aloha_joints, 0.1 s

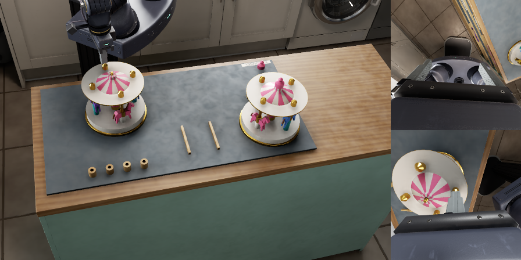R joints 23 -17 -22 121 -23 62 93, 191 -442 204, 0 0 -100, -77 64 0, 0. L joints -54 9 -7 84 -13 102 46, 303 55 423, 0 0 -100, 0 -100 0, 110. Torso joints 583. Base. Camera 919 -1418 1276, -24 60 -76, 90 42 6
[-0.938, 0.158, -0.114, 1.464, -0.222, 1.778, 0.805, 1.00, 0.403, -0.299, -0.388, 2.106, -0.404, 1.087, 1.620, 0.00, 0.583, 0.000, 0.000, 0.000]

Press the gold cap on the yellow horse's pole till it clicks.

[-0.938, 0.158, -0.114, 1.464, -0.222, 1.777, 0.805, 1.00, 0.407, -0.275, -0.408, 2.126, -0.400, 1.042, 1.611, 0.00, 0.583, 0.000, 0.000, 0.000]
